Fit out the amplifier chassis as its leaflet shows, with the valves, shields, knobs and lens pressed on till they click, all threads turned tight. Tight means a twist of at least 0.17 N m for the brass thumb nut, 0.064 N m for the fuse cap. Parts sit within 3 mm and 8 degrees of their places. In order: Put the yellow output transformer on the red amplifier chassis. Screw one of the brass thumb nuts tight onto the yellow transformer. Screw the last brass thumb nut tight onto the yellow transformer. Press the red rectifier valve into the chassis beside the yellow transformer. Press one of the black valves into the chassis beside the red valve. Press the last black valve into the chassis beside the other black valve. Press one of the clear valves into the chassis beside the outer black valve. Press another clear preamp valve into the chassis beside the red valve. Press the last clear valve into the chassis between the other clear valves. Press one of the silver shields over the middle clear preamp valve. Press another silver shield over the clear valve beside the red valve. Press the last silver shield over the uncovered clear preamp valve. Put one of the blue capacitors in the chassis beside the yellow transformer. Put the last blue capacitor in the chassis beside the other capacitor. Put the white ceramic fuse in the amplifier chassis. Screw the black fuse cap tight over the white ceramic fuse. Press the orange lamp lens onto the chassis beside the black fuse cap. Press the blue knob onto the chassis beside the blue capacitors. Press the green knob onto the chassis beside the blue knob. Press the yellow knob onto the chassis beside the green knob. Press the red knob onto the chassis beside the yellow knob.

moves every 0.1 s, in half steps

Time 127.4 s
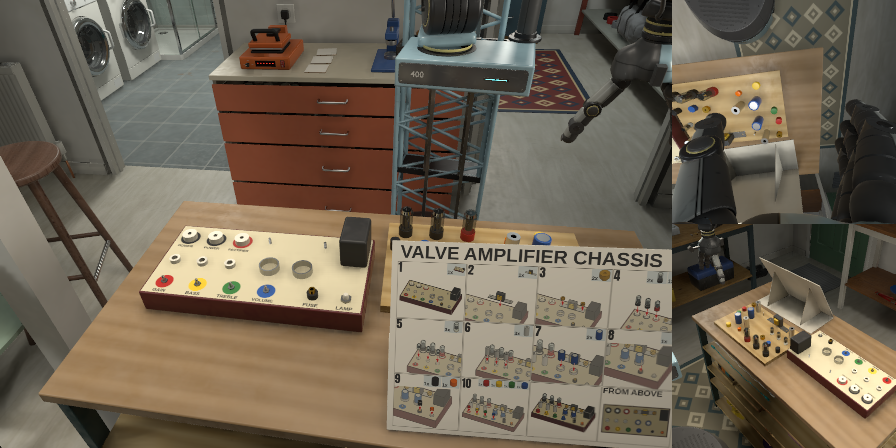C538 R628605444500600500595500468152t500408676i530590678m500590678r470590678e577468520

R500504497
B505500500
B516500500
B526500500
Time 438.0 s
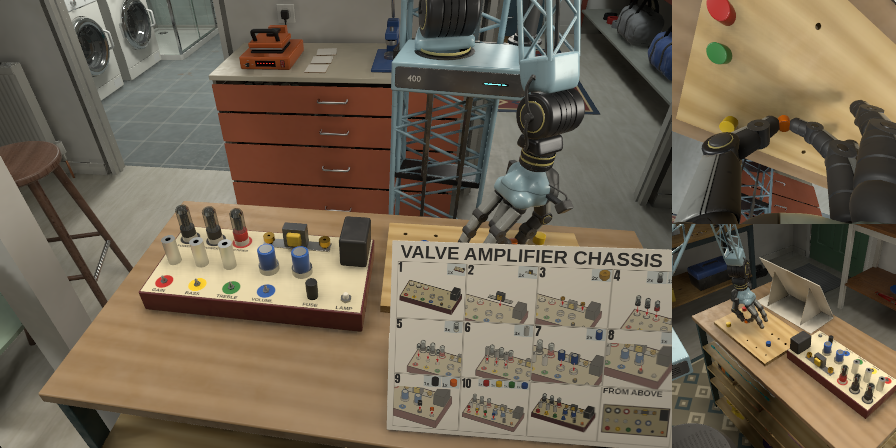C538 R583658439497600499406496466011t500482675i530595676m500517677r470599674e572486485

R391490477500478500500r500495502e418484516
R393490474500478500500e418486519
R394490472502480501500e420488520
R397490469502480501500
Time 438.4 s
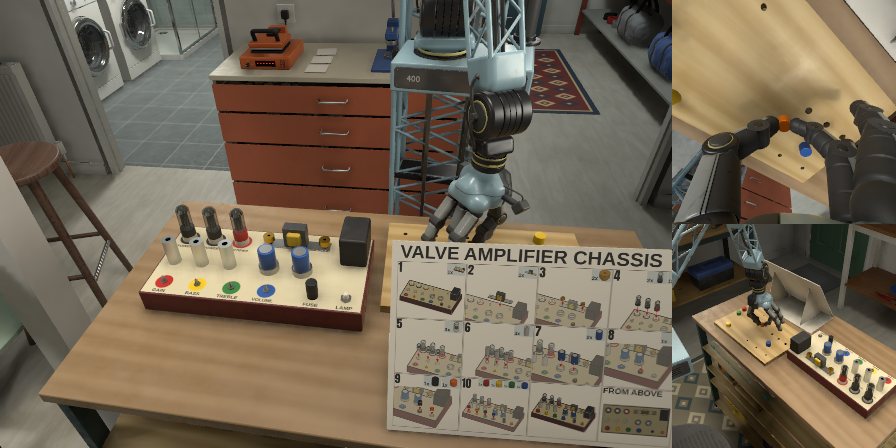C538 R559655434497600498412496452011t500482675i530595676m500517677r470596676e553486486

R398490465500478500500
R400490461499478502500
R404490460500480503500
R410488456500480503500
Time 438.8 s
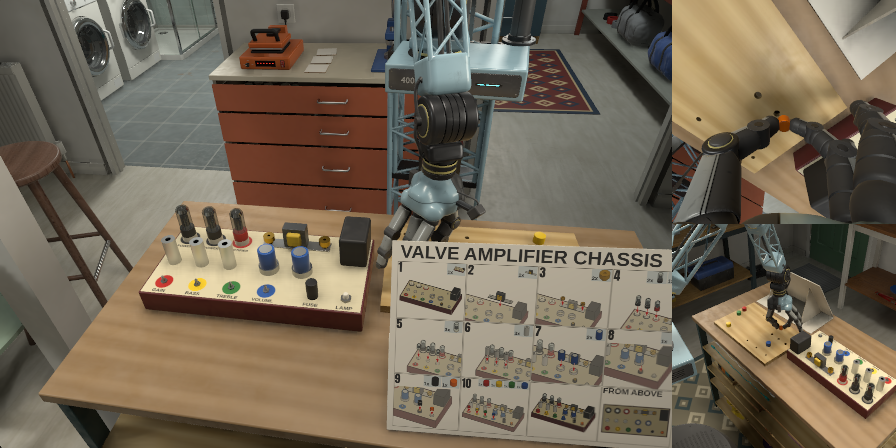C538 R536653425497600498421497439011t500482675i530595676m500517677r470596676e539487488

R415486453499478502500
R416486448499478502500e403522519
R404490444500480500500e404530515
R400492443500480500500e409534514
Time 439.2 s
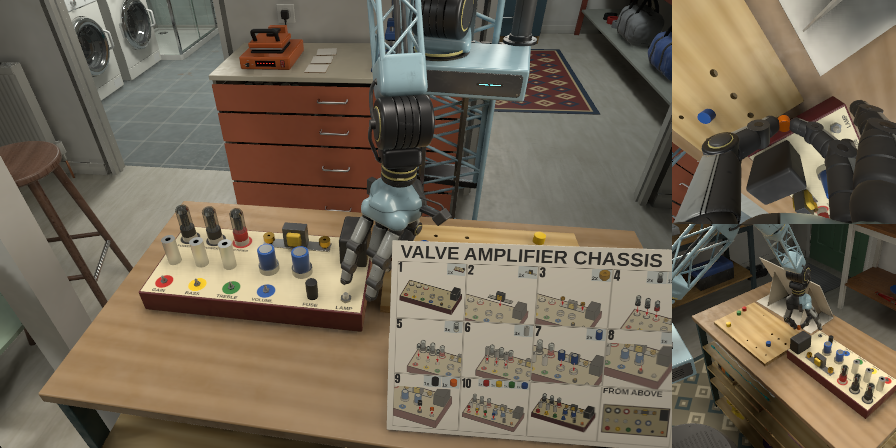C538 R517649415498600497432496427011t500482675i530595676m500517677r470596676e524492490

R402492443500478500500
R414494447499480502500
R429498454499484502500
R451508469499488502500
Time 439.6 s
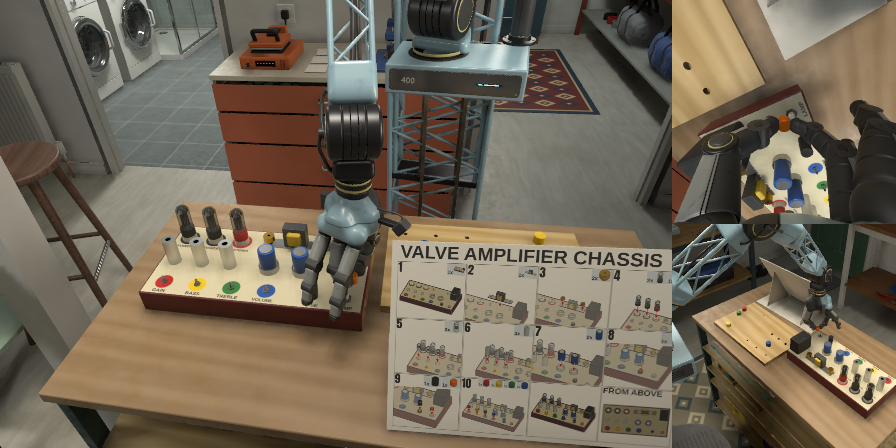C538 R499648405498600497442496418011t500482675i530595676m500517677r470596676e512499490

R472518483
R495520493500498500500
R501514496
R500508497
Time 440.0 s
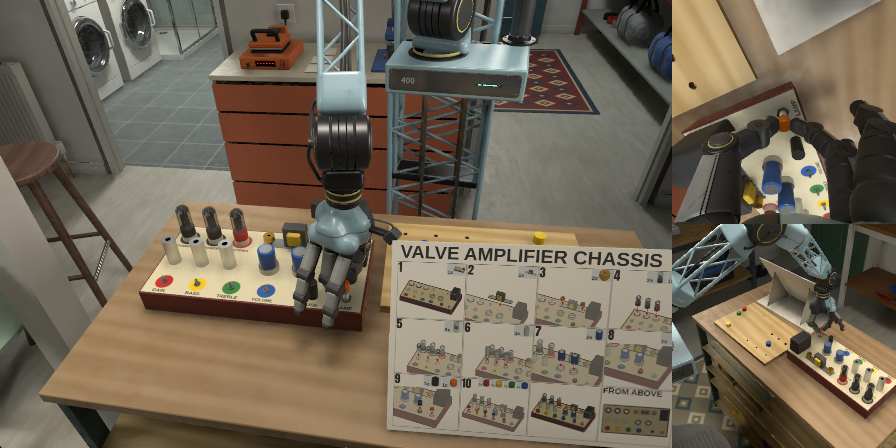C538 R497651403498600497444496417011t500482675i530595676m500517677r470596676e509503489

R500506500499500502500
R503504500
hold
hold
hold
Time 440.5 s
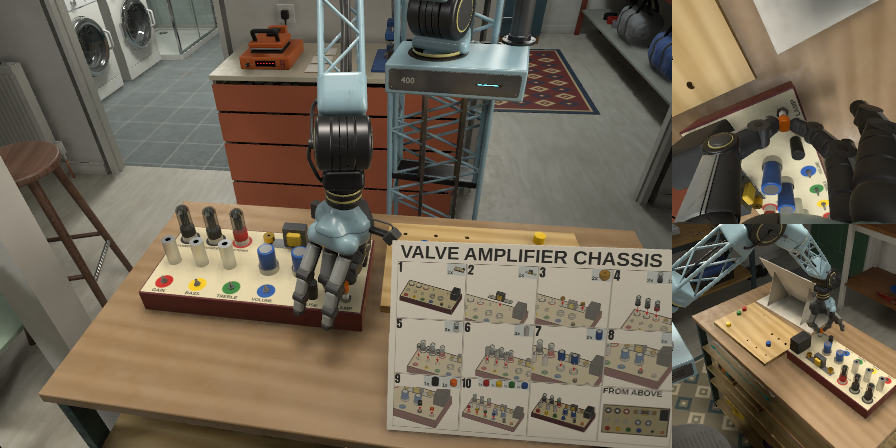C538 R497651403498600496444496417011t500482675i530595676m500517677r470596676e509503488

hold
hold
R506502499
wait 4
R503504500
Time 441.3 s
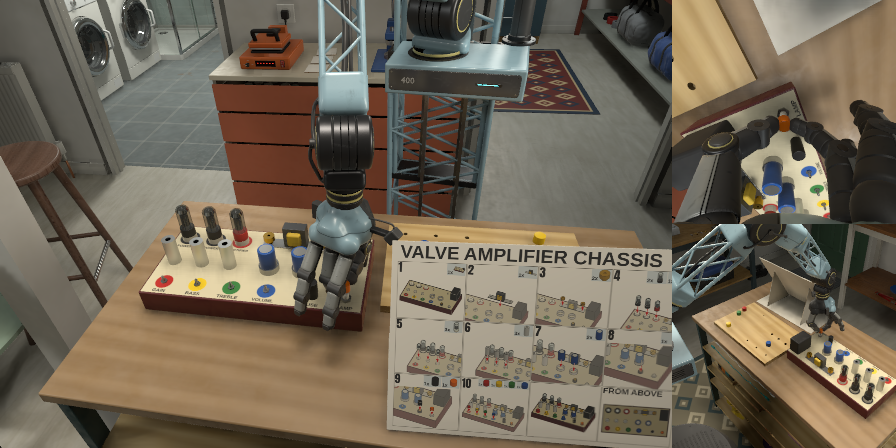C538 R497651403498600496444496417011t500482675i530595676m500517677r470596676e509503488

R504508498
R506510499
R506510499
R503510500
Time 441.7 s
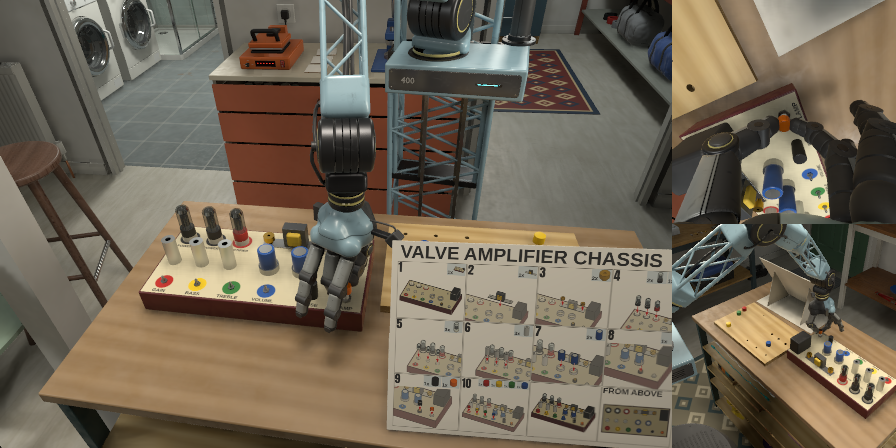C538 R498652403498600496444496417011t500482675i530595676m500517677r470596676e510503488

R503512500
R501514498
R503514500
R503514500
